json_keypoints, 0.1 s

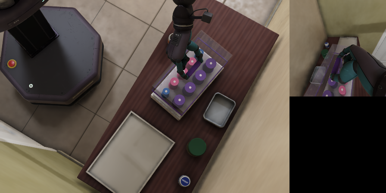R 638 290 225, 66 8 -74, 13 -99 0, 35, tips 15 13 124, 15 82 125, 6 45 63, -10 42 56, -22 41 51. Base. Camera 765 -33 1463, -13 12 -98, 67 75 0
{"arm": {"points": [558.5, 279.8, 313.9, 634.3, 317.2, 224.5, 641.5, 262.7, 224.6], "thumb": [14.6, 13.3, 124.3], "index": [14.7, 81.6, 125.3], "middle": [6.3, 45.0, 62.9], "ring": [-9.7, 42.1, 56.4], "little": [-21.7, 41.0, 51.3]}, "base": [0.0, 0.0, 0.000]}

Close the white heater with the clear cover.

{"arm": {"points": [558.9, 280.1, 289.9, 635.8, 310.1, 200.5, 641.0, 270.7, 200.6], "thumb": [18.1, 45.6, 116.4], "index": [18.4, 49.6, 117.5], "middle": [6.3, 45.0, 62.8], "ring": [-9.8, 42.2, 56.2], "little": [-21.3, 41.0, 51.2]}, "base": [0.0, -0.1, 0.000]}
